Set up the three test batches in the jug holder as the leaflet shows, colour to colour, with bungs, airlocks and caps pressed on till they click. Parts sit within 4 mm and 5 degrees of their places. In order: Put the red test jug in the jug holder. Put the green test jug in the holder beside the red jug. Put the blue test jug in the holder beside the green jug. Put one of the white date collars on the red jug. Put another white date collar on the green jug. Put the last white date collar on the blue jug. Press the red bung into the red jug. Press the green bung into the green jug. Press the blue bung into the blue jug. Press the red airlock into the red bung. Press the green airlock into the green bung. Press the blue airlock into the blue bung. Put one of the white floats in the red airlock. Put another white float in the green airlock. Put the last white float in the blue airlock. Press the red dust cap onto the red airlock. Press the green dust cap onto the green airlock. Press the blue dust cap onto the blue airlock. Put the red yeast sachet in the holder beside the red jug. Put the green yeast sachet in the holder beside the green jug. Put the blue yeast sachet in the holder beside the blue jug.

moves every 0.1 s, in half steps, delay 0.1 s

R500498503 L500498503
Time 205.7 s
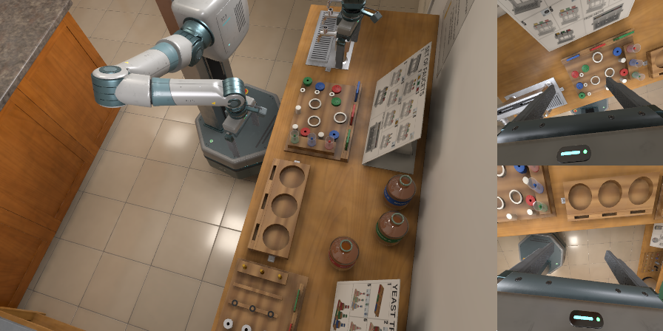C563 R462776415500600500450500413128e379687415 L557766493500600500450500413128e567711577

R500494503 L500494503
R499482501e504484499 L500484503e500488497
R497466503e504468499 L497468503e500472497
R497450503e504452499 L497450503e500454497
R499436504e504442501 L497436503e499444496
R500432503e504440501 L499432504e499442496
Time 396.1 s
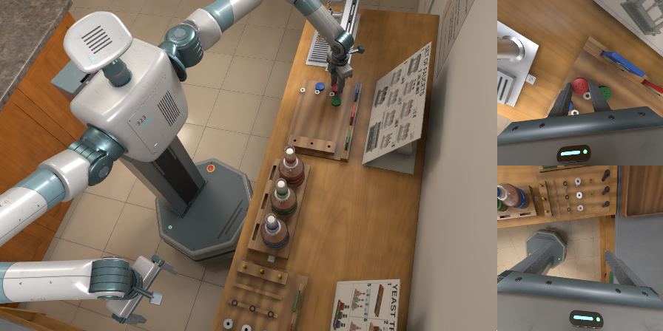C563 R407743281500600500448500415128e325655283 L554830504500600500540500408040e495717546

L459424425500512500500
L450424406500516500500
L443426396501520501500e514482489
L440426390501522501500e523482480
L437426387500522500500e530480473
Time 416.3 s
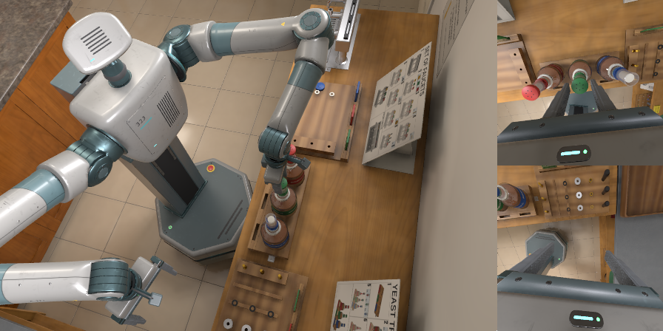C563 R407744281500600500448500415128e325655283 L491775370500600500472500404053e522689447

L506442523500496500500
L513440549500494500500
L526448585500490500500
L539466614500486500500e509484622
L545486634500484500500e508498640
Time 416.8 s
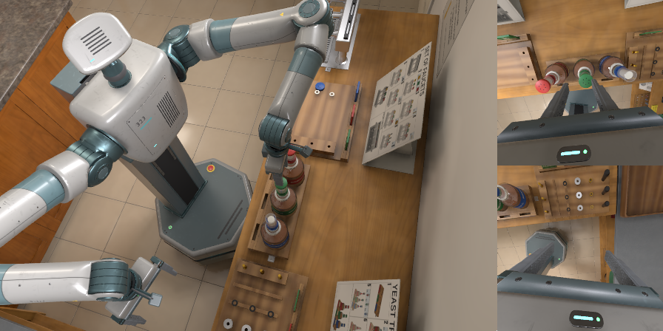C563 R407744281500600500448500415128e325655283 L493765376500600500475500403058e522684455

L546504641500482500500e504510647
L546518644501482501500e498522650
L546526641501480501500e492532650
L546532641501480501500e484538647
L545538640500478500500e475542647
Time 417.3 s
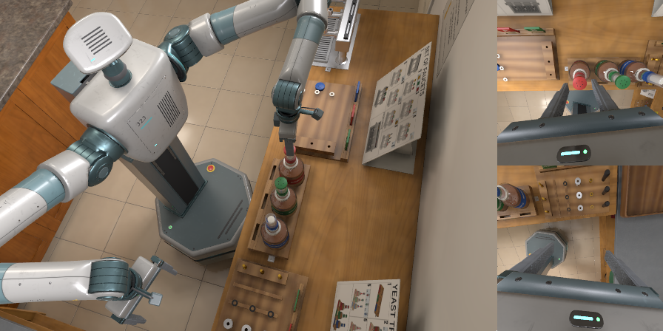C563 R407744281500600500448500415128e324655283 L502766403500600499486499401058e522686485

L545542640501478499500e467542644
L542544640501476499500
L543546638501476499500
L542548637501476499500
L542552637501476501500
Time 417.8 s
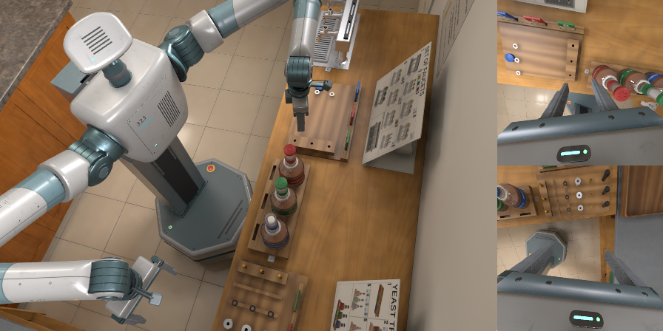C563 R407744281500600500448500415128e325655283 L511774430500600499502499400058e515695515

L540554636501476501500e431546618
L540556636500476500500
L540556633501476499500
L540558633501476499500
L540560633501476499500
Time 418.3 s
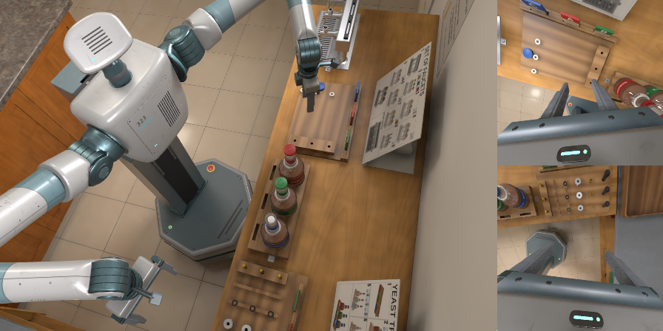C563 R407743281500600500448500415128e325655283 L520785456499600499518499402058e501705539

L538562633501478499500
L539564631501478499500
L538568630501478499500
L538572627501478499500
L535576624501480499500
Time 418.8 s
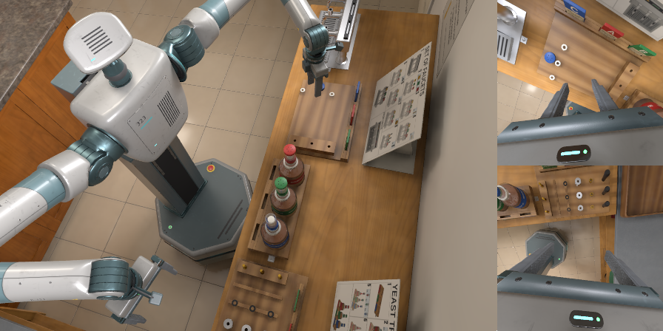C563 R407743281500600500448500415128e325655283 L528798482499600499533499406058e486713554

L533584620501482499500
L532590610501484499500
L526592593501484499500
L520588571501488499500
L512576548501490499500
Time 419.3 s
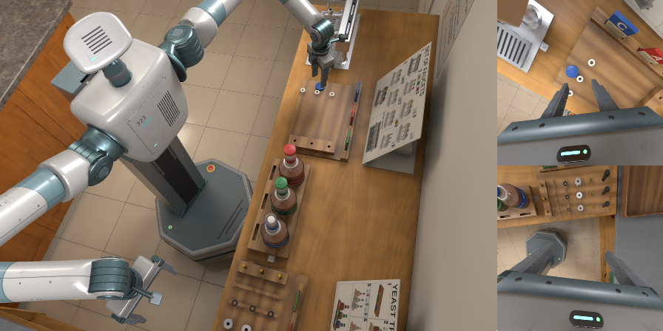C563 R407743281500600500448500415128e325655283 L534815505499600500545500411058e478716560

L506558528
L501538513
hold
hold
hold
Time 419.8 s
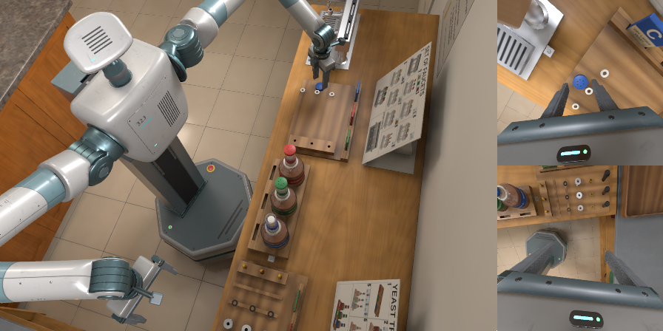C563 R407743281500600500448500415128e325655283 L536826511500600500549500413058e480716559

hold
L499498501
hold
L497504500
L499514499
L499524499
L499532499
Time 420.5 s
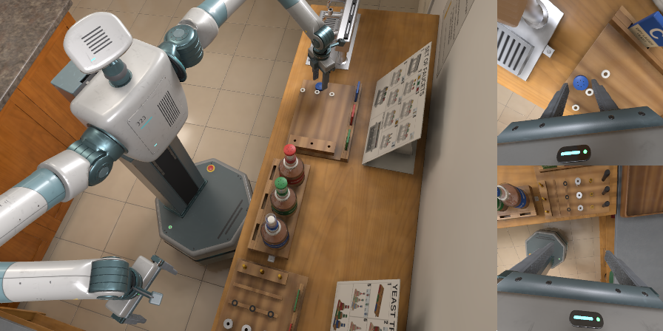C563 R407743281500600500448500415128e325655283 L536828511500600500549500413058e480716558

L499532499
L499524499
L499514499
hold
L497502500
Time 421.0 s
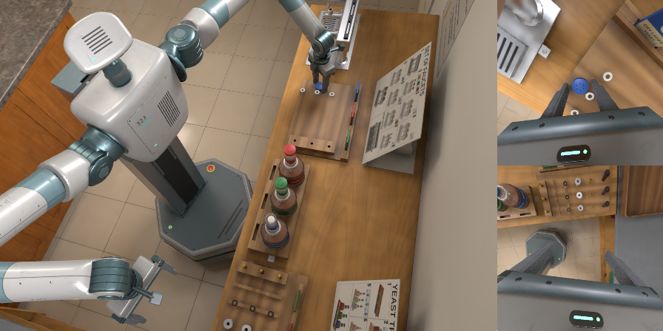C563 R407743281500600500448500415128e325655283 L536833511500600500549500413058e483717556

hold
L499498501500498500460
L497498500500500500460
L497498500500500500460
L497498500500500500490
L499490501500500500490
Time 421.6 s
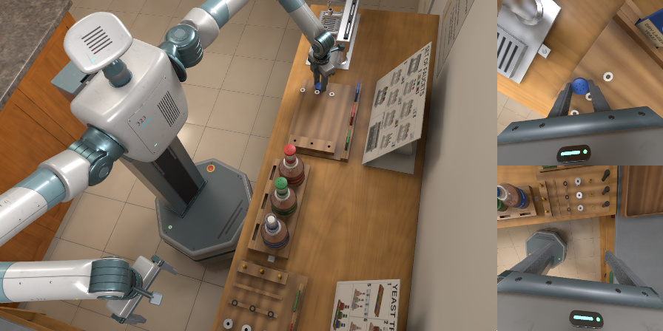C563 R407743281500600500448500415128e325655283 L536834511500600500549500413040e484717556

L499476501500500500490
L499458496
L496440490499502499500
L490422473500506500500
L483406449500508500500
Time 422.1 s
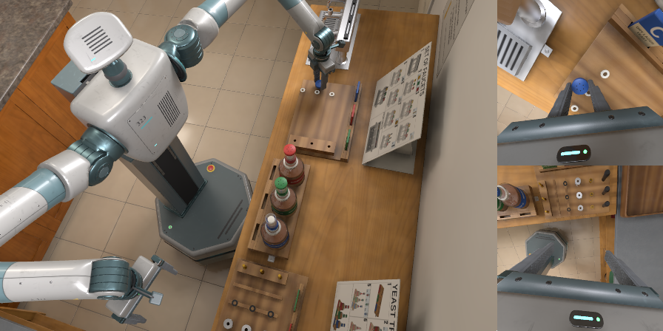C563 R407743281500600500448500415128e325655283 L536827510500600500548500413040e481717558

L474400424500512500500
L470400405500512500500
L464406391500514500500
L463412384501516501500
L460416379500516503500e558482459
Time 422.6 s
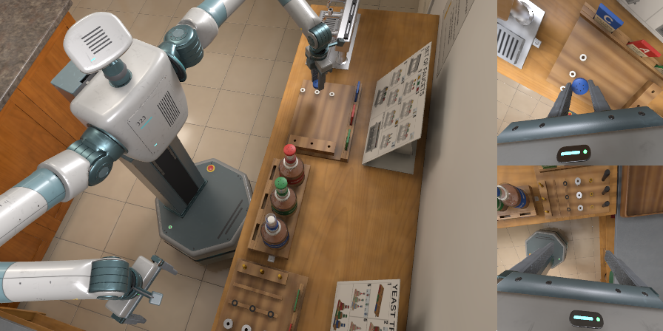C563 R407743281500600500448500415128e325655283 L531809494501600500541500409040e481715558

L458420377500518503500e565476449
Re501502496 L458424374499518501500e570472440
L457428373500518500500e575470430
L457428373500518500500e579468420
L457428373500520500500e580464410
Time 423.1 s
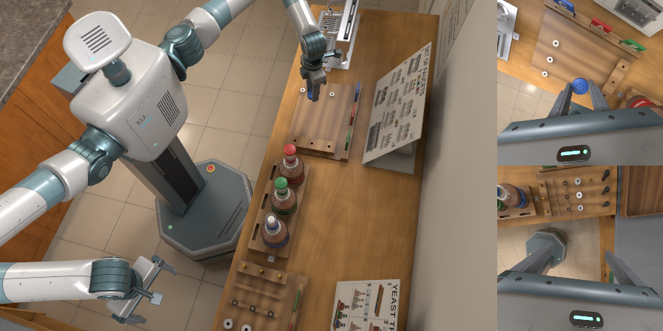C563 R407744281500600500448500415128e325655283 L524794469500600500530500405040e493711548

L455430372499520501500e579458403
L455434372499520501500e577456393
L455436369500520500500e576454386
L455438369500522500500e571454377
L454440367500522500500e566452368
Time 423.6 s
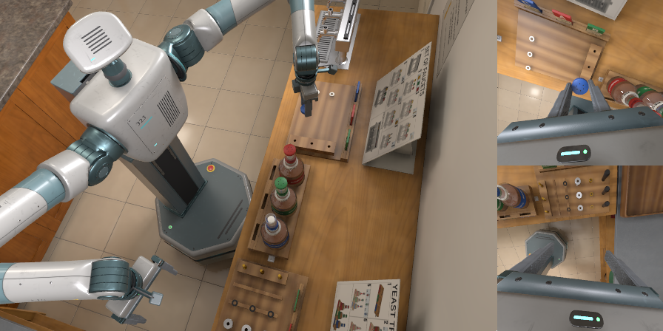C563 R407744281500600500448500415128e325655283 L516780443500600500517500401040e508703529

L453442366499522501500e557450362
L453446366499520501500e550454358
L451448365499520501500e542454353
L450454363499520501500e533458350
L450458363497520500500e523462346
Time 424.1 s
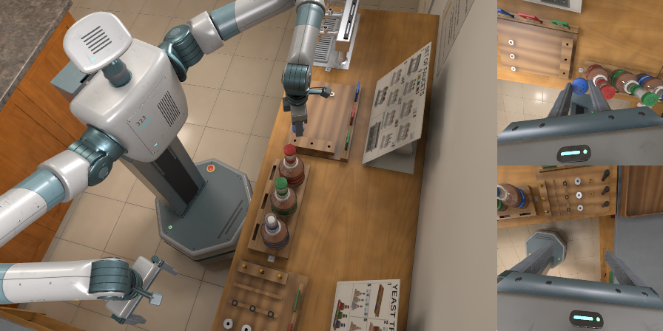C563 R407743281500600500448500415128e325655283 L507769416500600501503501400040e520693502

L448464362499520499500e517468349
L448468362499520499500e508472344
L450474360499520501500e499476344
L448480359499518501500
L448484359497518500500
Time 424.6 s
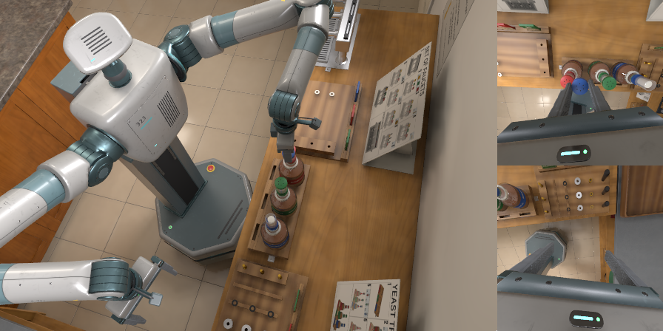C563 R407744281500600500448500415128e325655283 L498763388500600501489501401040e523686471

L448492359497516500500
L448498359497516500500
L450504360497516500500
L451512365499514499500e457512359
L455518374499512499500e454516370
